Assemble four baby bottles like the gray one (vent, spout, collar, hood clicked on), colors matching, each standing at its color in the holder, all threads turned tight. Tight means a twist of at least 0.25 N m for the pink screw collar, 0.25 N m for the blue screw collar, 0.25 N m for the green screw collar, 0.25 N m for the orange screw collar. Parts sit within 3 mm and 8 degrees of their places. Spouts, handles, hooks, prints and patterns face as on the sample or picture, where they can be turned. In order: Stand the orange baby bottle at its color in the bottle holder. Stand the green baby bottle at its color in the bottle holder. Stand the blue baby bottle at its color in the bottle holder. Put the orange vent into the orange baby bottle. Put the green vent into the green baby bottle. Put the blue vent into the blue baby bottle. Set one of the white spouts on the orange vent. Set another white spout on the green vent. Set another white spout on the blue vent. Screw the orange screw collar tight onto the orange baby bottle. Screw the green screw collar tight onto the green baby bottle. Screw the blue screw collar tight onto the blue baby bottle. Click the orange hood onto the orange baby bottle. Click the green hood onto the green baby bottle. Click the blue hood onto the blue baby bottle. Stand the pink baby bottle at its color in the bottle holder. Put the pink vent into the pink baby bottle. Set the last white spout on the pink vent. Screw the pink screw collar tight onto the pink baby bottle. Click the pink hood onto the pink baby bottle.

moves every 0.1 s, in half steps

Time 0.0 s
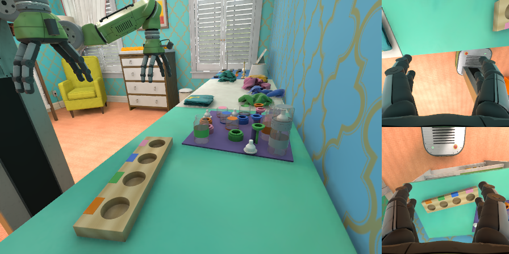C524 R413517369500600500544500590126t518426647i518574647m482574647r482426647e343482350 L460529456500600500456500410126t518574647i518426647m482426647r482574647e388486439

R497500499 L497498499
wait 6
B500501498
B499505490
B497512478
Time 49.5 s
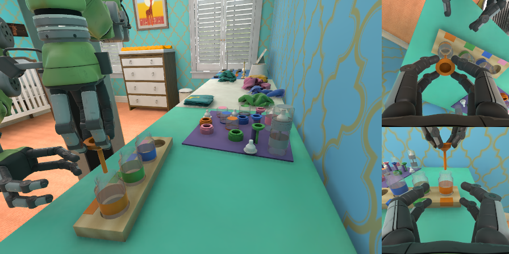C524 R429557324598514484484500401061t518462647i518538647m482538647r482462647e340520401 L455536320501600500477501597022t519518647i518481646m482481646r482519646e438482396

L499546503
L499548503
Re501498497 L499548503e500528500
L499542503
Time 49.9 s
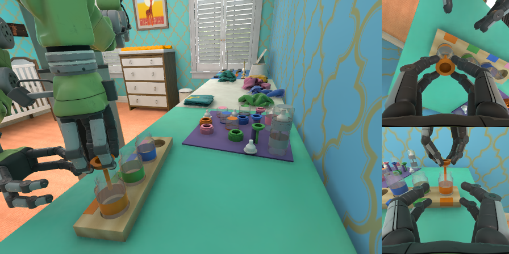C524 R429557324598514484484500401061t518462647i518538647m482538647r482462647e340520401 L455546320501600500477500597022t519518647i518481646m482481646r482519646e438487396

L499532503
L500520500
L501514502
L499510503
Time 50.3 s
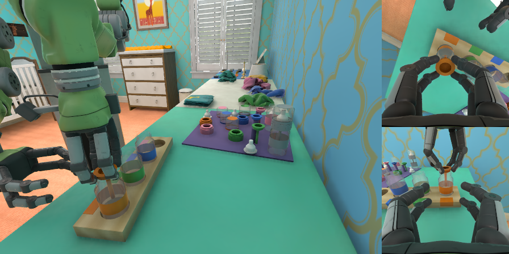C524 R429557324598514484484500401061t518462647i518538647m482538647r482462647e340520401 L455550320501600500477501597022t519518647i518481646m482481646r482519646e438489396

L499506503t500499500i500501500m500501500r500499500
Lt500501500i500499500m500499500r500501500
Lt500502500i500498500m500498500r500502500
Lt500502500i500498500m500498500r500503500
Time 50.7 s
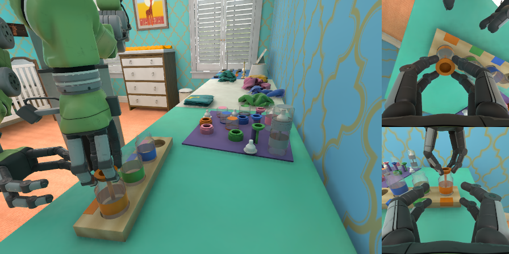C524 R429557324598514484484500401061t518462647i518538647m482538647r482462647e340520401 L455551320501600500477501597024t519520647i518480647m482480646r482520647e438490396

Lt500503500i500497500m500497500r500503500
Lt500506500i500494500m500494500r500506500
Lt500507500
Lr500504500
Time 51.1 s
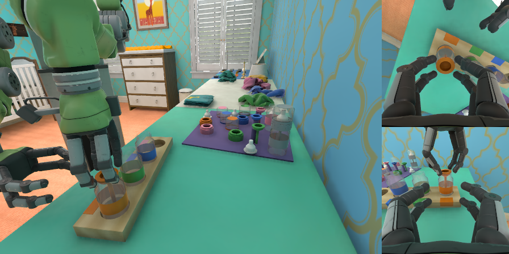C524 R429557324598514484484500401061t518462647i518538647m482538647r482462647e340520401 L455551320501600500477501597036t519526647i518474647m482474646r482526647e438490396

Li500498500m500498500
Lr500501500
Li500499500
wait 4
L507480507500502500500
L517462515500504500500
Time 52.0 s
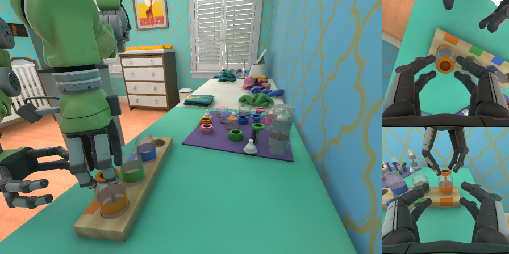C524 R429557324598514484484500401061t518462647i518538647m482538647r482462647e340520401 L455550321501600500478501598039t519528647i518473647m482473647r482527647e438489396

L542464532500510500500
L567482552500516500500
L582498561501518502500
L589506564500520500500
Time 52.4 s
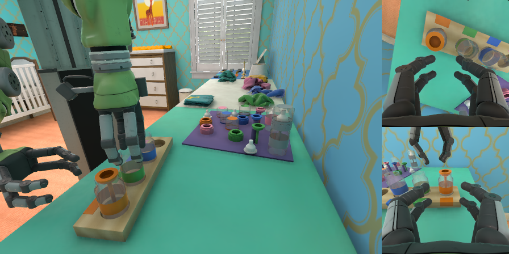C524 R429557324598514484484500401061t518462647i518538647m482538647r482462647e340520401 L468545329500600499488501599039t519528647i518473647m482473647r482527647e443491403

L589508564500520500500
L587508565502520499500
Re501498497 L586508563502520499500e531520525
L585508562502520499500
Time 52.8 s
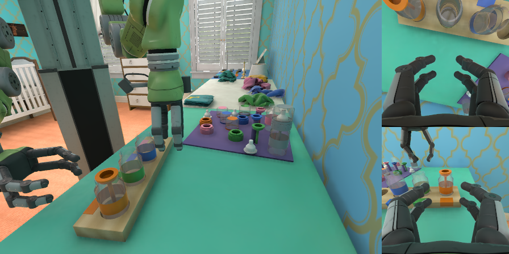C524 R429557324598514484484500401061t518462647i518538647m482538647r482462647e340520401 L487547342500600499502501600039t519528647i518473647m482473647r482527647e449494410

L586510563502522499500
L586508563502522499500
L587508565500520500500
L586508563500520500500
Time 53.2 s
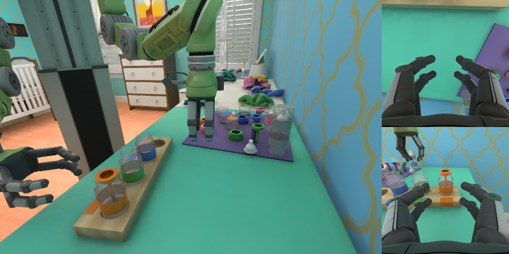C524 R429557325598514484484500401061t518462647i518538647m482538647r482462647e340520401 L505550356499600500518501598039t519528647i518473647m482473647r482527647e456496415

L586506563501520497500
L586506563501520497500
L586506563501520497500
L586508563500520500500
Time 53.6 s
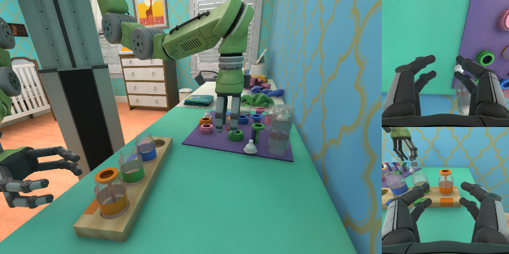C524 R429557325598514484484500401061t518462647i518538647m482538647r482462647e340520401 L521551367500600499530501595039t519528647i518473647m482473647r482527647e465496418

L585508564502520499500
L585506562501520497500
L580508558501520497500
L574508555499518498500
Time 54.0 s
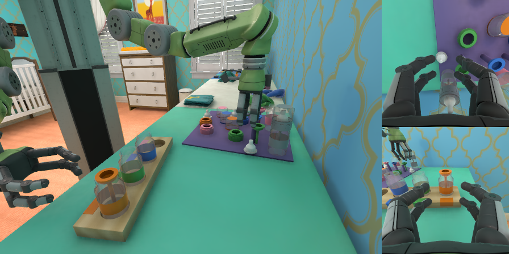C524 R429557325598514484484500401061t518462647i518538647m482538647r482462647e340520401 L542554381500600500546500589039t519528647i518473647m482473647r482527647e476494421

L556508542499514498500
L538508530501510497500
L516504514
hold
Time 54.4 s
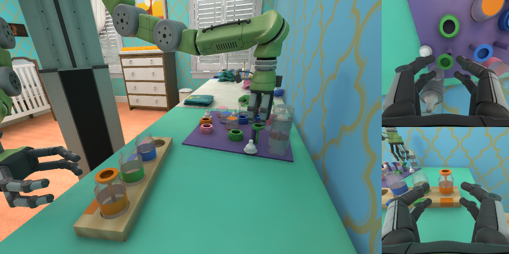C524 R429557325598514484484500401061t518462647i518538647m482538647r482462647e340520401 L551556388500600500552500585039t519528647i518473647m482473647r482527647e482491423

L496496500
L496496500500500500500
L498498501
hold
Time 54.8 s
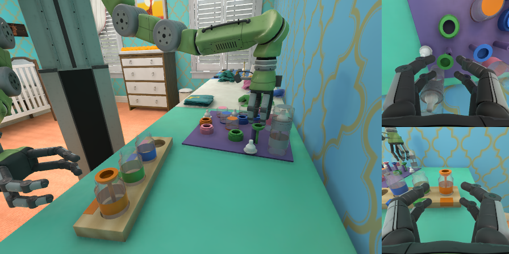C524 R429557325598514484484500401061t518462647i518538647m482538647r482462647e340520401 L551556388500600500552500585039t519528647i518473647m482473647r482527647e482491423

hold
hold
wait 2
L496496500
L494496499
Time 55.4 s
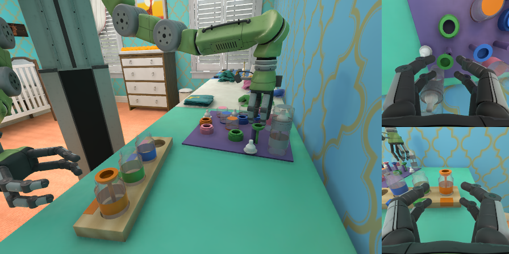C524 R429557325598514484484500401061t518462647i518538647m482538647r482462647e340520401 L551555388500600500552500585039t519528647i518473647m482473647r482527647e482491423

hold
hold
hold
L497512502
L498524501t500497500i500503500m500503500r500497500
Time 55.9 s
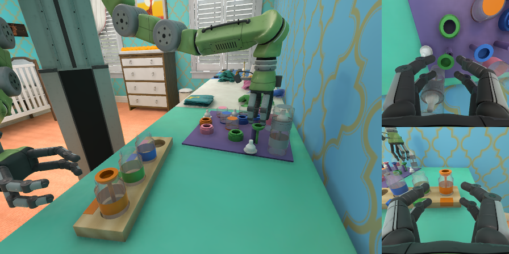C524 R429557325598514484484500401061t518462647i518538647m482538647r482462647e340520401 L551556388500600500552500585039t519528647i518473647m482473647r482527647e482491423

L498528501t500494500i500505500m500505500r500495500
L498522501
Lt500494500i500505500m500505500r500495500
L497502499t500494500i500505500m500505500r500495500
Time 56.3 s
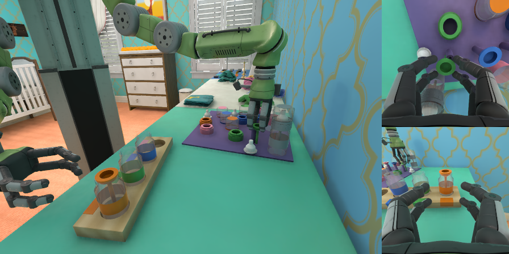C524 R429557325598514484484500401061t518462647i518538647m482538647r482462647e340520401 L551561388500600500552500585029t519522647i518477647m482478646r482522647e482492423

Lt500495500i500505500m500505500r500495500
L497498502t499494500i500505500m500505500r500495500
Lt499498500i500501500m500501500r500499500
Lt500498499i500502499m500502499r500498499
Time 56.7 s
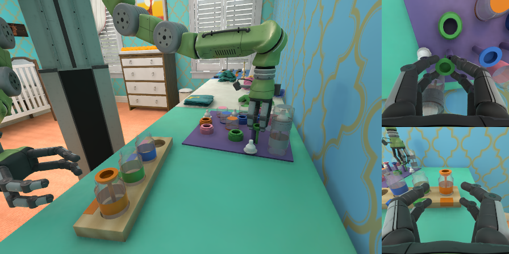C524 R429557325598514484484500401061t518462647i518538647m482538647r482462647e340520401 L551561388500600500552500585022t518518647i518480647m482480647r482519647e482492423

hold
hold
hold
hold
L498474501
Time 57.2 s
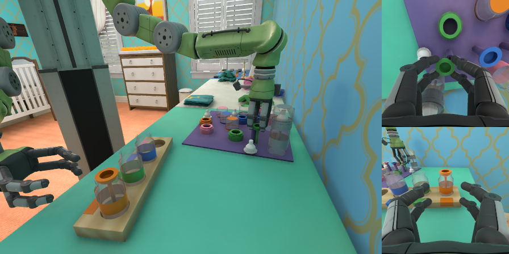C524 R429557325598514484484500401061t518462647i518538647m482538647r482462647e340520401 L551562388500600500552500585022t519518647i518480647m482480647r482519646e482492423

L498450501
L497430499
L494424499
L485420495e495482496
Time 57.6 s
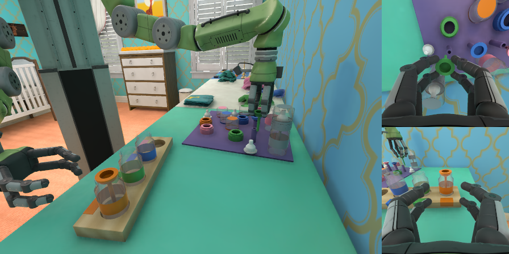C524 R429557325598514484484500401061t518462647i518538647m482538647r482462647e340520401 L551549387500600500552500585022t519518647i518480647m482480647r482519646e481490423

L471420488e488488493
L439442473
L413466458
L397484452
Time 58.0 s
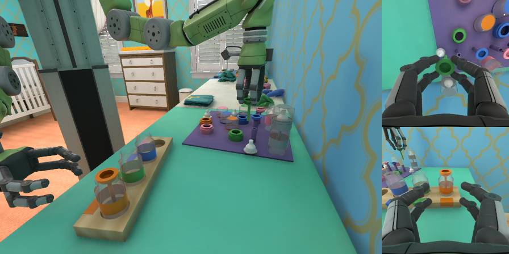C524 R429557324598514484484500401061t518462647i518538647m482538647r482462647e340519401 L537537381501600500552500585022t519518647i518480647m482480647r482519646e474490422

L394488450
L392492451
L393494448
L393494448
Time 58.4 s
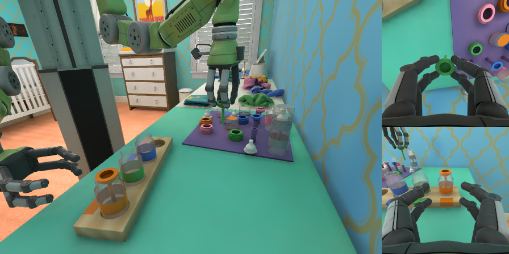C524 R429557325598514484484500401061t518462647i518538647m482538647r482462647e340519401 L518535372501600500552500585022t519518647i518480647m482480647r482519646e461492421

L394494450
L394494450
L393494448e454500492
L394494450e459502488
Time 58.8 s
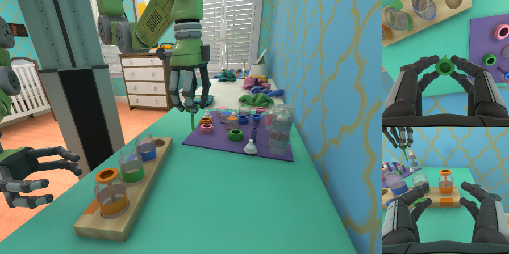C524 R429557325598514484484500401061t518462647i518538647m482538647r482462647e340519401 L497534361501600500552500585022t519518647i518480647m482480647r482519646e450492420

L395494451
L394492450
L395494451
L399492451
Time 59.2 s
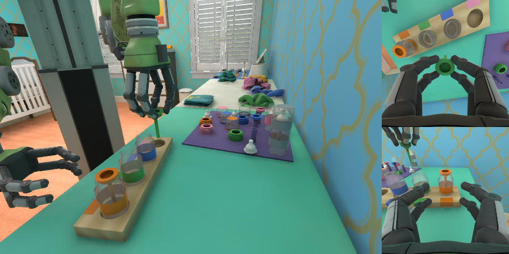C524 R429557324598514484484500401061t518462647i518538647m482538647r482462647e340519401 L472532349501600500552500585022t519518647i518480647m482480647r482519646e442490417

L407494455
L428494466
L450496478
L475496490
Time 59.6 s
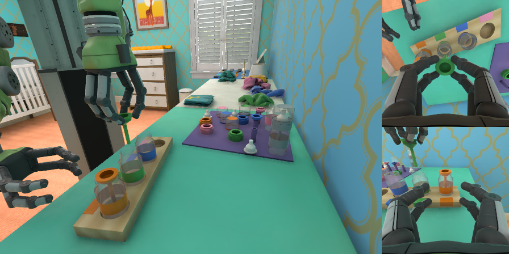C524 R429557324598514484484500401061t518462647i518538647m482538647r482462647e340519401 L459532342500600500552500585022t519518647i518480647m482480647r482519646e437488414

L492498498
hold
hold
hold
hold
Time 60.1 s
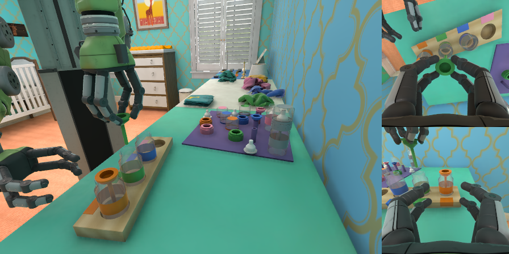C524 R429557324598514484484500401061t518462647i518538647m482538647r482462647e340519401 L458532342500600500552500585022t519518647i518480647m482480647r482519646e437488414

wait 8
L502500503
hold
hold
L498498501
hold
L498504504498500501500
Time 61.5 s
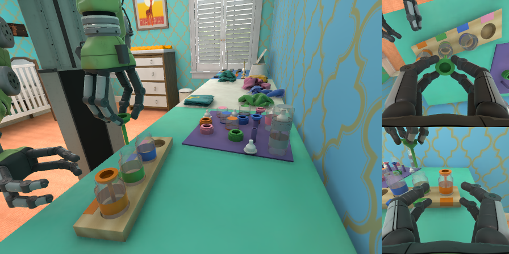C524 R429557324598514484484500401061t518462647i518538647m482538647r482462647e340519401 L459532342500600500552500585022t519518647i518480647m482480647r482519646e437488414

L500512507496500500500
L500524507496500500500
L500536504
Re501498497 L499544503e501532502
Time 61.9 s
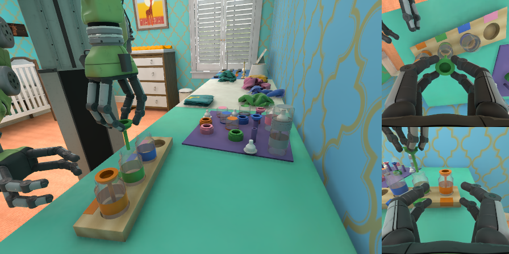C524 R429557324598514484484500401061t518462647i518538647m482538647r482462647e340519401 L459536343499600498552502585022t519518647i518480647m482480647r482519646e437492416

Re500506500 L500548500e500520500
L498548501
L499542503
L499528503
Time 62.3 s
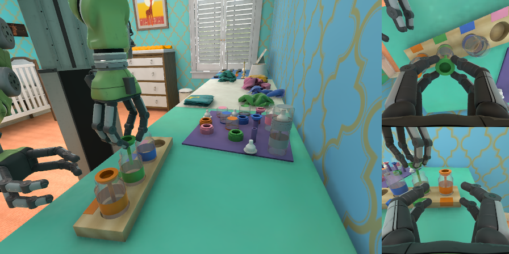C524 R429557324598514484484500401061t518462647i518538647m482538647r482462647e340520401 L459547343499600498552502585022t519518647i518480647m482480647r482519646e437496417

L499520503
L498514501
L498512501r500499500
Lt500499500i500501500m500501500
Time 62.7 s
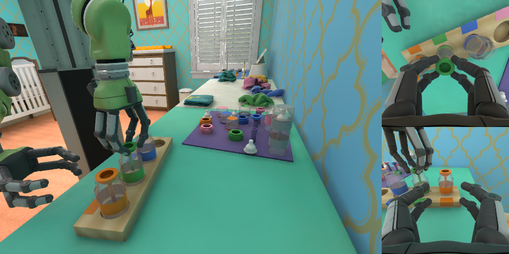C524 R429557324598514484484500401061t518462647i518538647m482538647r482462647e340520401 L459550343499600498552502585022t519518647i518480647m482480647r482519646e436498417

Lt500501500i500499500m500499500r500501500
Re501498497 L499500503t500502500i500498500m500498500r500501500e502512496
Lt500502500i500498500m500498500r500502500
Lt500503500i500497500m500497500r500503500
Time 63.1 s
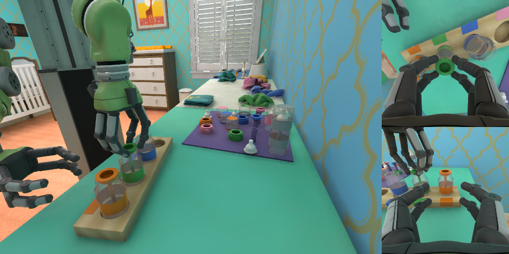C524 R429557324598514484484500401061t518462647i518538647m482538647r482462647e340520401 L459551343499600498552502585025t519519647i518479647m482479647r482520647e436499417

Lt500507500i500494500m500494500r500506500
Lt500508500i500494500m500494500r500506500
Li500496500m500496500
hold
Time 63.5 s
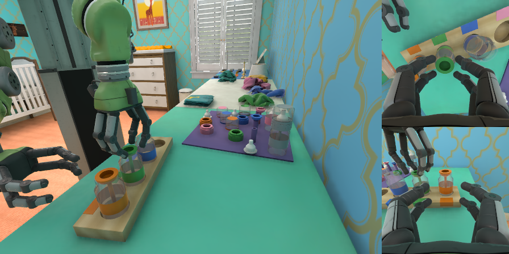C524 R429557324598514484484500401061t518462647i518538647m482538647r482462647e340520401 L459551343499600498552502585038t519527647i518473647m482473647r482526647e436499417

hold
Lt499500500
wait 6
Re503488493 L506478506
L519460514
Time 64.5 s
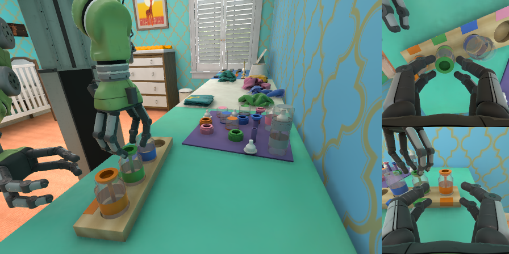C524 R429557324598514484484500401061t518462647i518538647m482538647r482462647e340519401 L459550343499600498552502585039t518528647i518473647m482473647r482527647e437498417

L544464531500496500500
L569482551
L583492558500494500500
L588500562502494499500
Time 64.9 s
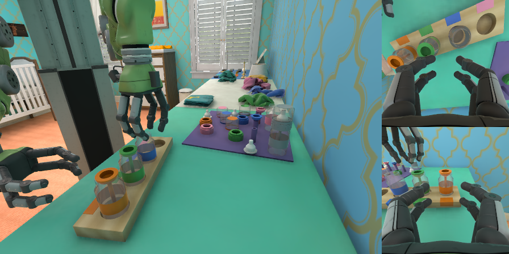C524 R429557324598514484484500401061t518462647i518538647m482538647r482462647e340518400 L472545352499600497550503587039t518528647i518473647m482473647r482527647e440497422

L591502563502492499500
L590502561502494499500
L588502562502494499500
L588502562502494499500
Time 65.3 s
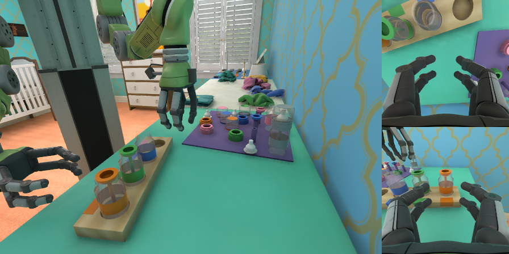C524 R429557324598514484484500401061t518462647i518538647m482538647r482462647e340518400 L491545364499600498546502589039t518528647i518473647m482473647r482527647e445497426

L588502562502492499500
Re502498499 L587502561502492499500e536508508
L587502561501494497500
L590502561501494497500
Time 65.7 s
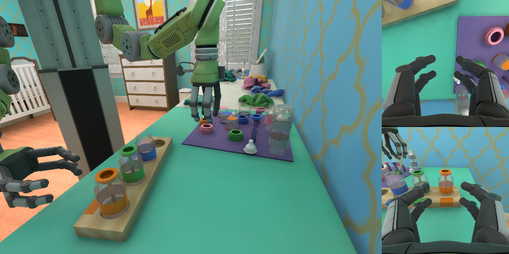C524 R429557325598514484484500401061t518462647i518538647m482538647r482462647e340518400 L509546377499600499541502591039t518528647i518473647m482473647r482527647e453498428

L588502562502494499500
L588502562502494499500
L588502562501494497500
L588502562501494497500
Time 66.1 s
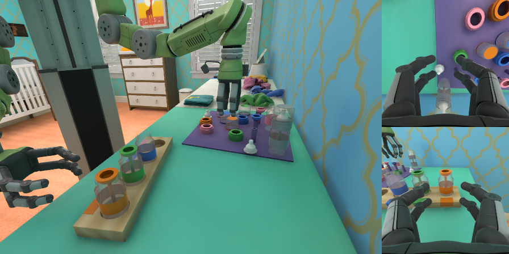C524 R429557325598514484484500401061t518462647i518538647m482538647r482462647e340518400 L528547390499600499537501593039t518528647i518473647m482473647r482527647e463496429

L587500561501492497500
L587500561501492497500
L583500558501494497500
L577500553502496499500
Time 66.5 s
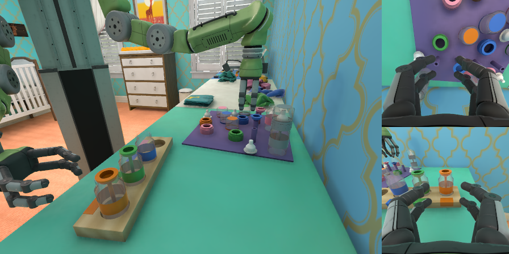C524 R429557325598514484484500401061t518462647i518538647m482538647r482462647e340518400 L547548402499600499532501595039t518528647i518473647m482473647r482527647e476492431

L558500541502496499500
L539498527501496497500
L518498512
hold
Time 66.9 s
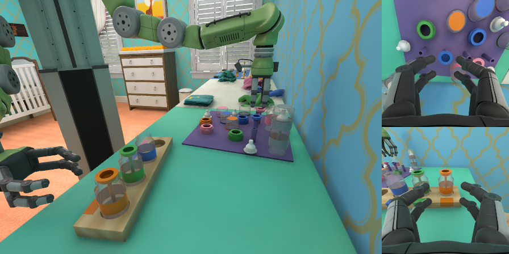C524 R429557325598514484484500401061t518462647i518538647m482538647r482462647e340518400 L557548409499600500530500595039t518528647i518473647m482473647r482527647e483488432

L496498500
hold
hold
hold
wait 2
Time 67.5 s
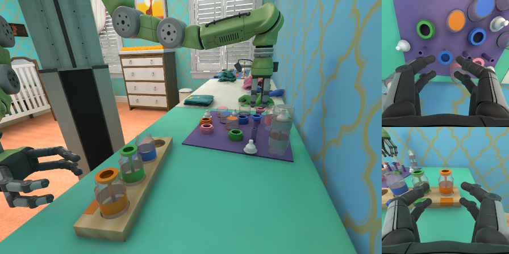C524 R429557325598514484484500401061t518462647i518538647m482538647r482462647e340518400 L557548409500600500530500595039t518528647i518473647m482473647r482527647e483489433

hold
hold
L496496500
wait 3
L498518501
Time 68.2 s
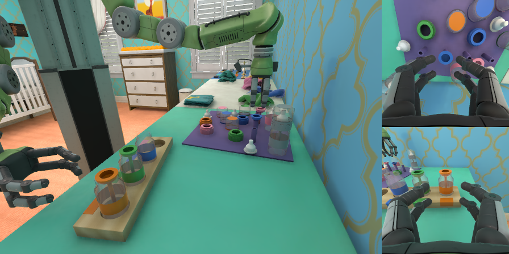C524 R429557325598514484484500401061t518462647i518538647m482538647r482462647e340518400 L556548409500600500530500595039t518528647i518473647m482473647r482527647e483489432

L498538501
L497548502
L498544501t500496500i500503500m500503500r500497500
L498538501t500494500i500505500m500505500r500495500
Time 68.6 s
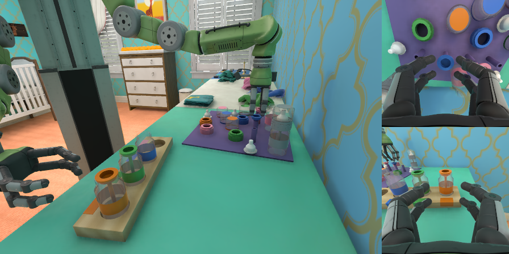C524 R429557325598514484484500401061t518462647i518538647m482538647r482462647e340518400 L556557409500600500530500595038t518527647i518473647m482473647r482527647e483491432

L498528501t500494500i500505500m500505500r500495500
L496514500t500494500i500505500m500505500r500495500
Lt500494500i500505500m500505500r500495500
Lt500494500i500505500m500505500r500495500
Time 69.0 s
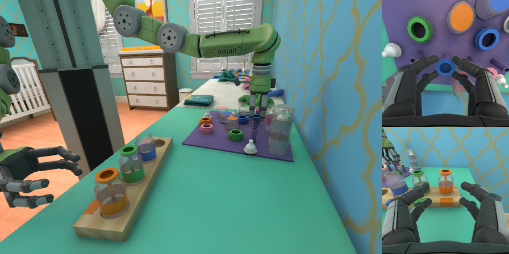C524 R429557325598514484484500401061t518462647i518538647m482538647r482462647e340518400 L556561409500600500530500595025t518520647i518479647m482479647r482521647e483493432

Lt500494500i500505500m500506500r500495500
Lt500498499i500502499m500502499r500498499
L498498501t500498499i500503499m500503499r500497499
hold
Li500502499r500498499
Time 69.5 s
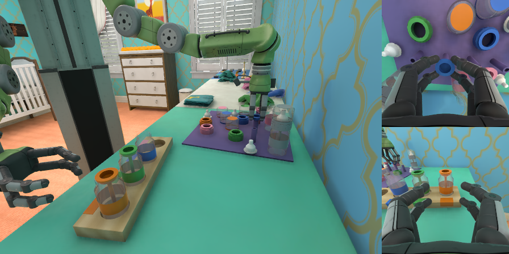C524 R429557325598514484484500401061t518462647i518538647m482538647r482462647e340518400 L556561409500600500530500595021t518518647i518481647m482480647r482519647e483493432

Lm500503499
hold
L498494501
L498474501
L498452501
L496434500
